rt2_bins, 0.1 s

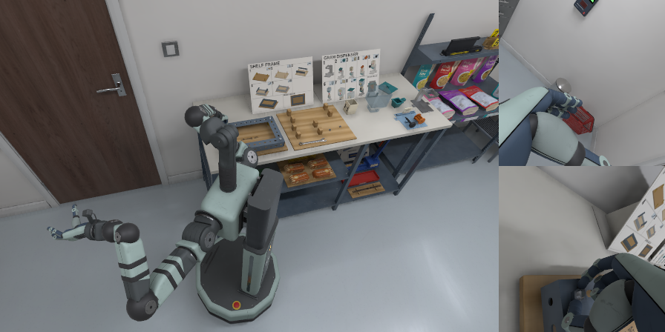R 341 -503 882, 0 0 -100, -16 -99 0, 8, tips 13 24 89, 17 52 92, 6 38 58, -8 35 53. L 463 396 1181, 93 -38 -5, -34 -88 34, 81, tips 13 10 103, 18 -89 104, 3 -89 105, -11 -90 102. Base. Camera -263 628 2081, 22 -60 -77, -92 -39 4

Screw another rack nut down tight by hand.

0 128 128 128 128 128 128 237 127 129 128 129 127 128 128 128 128 128 128 128 128 128 128 128 128 128 0 128 128 128 128 128 128 128 128 128 128 128 128 128 128 128
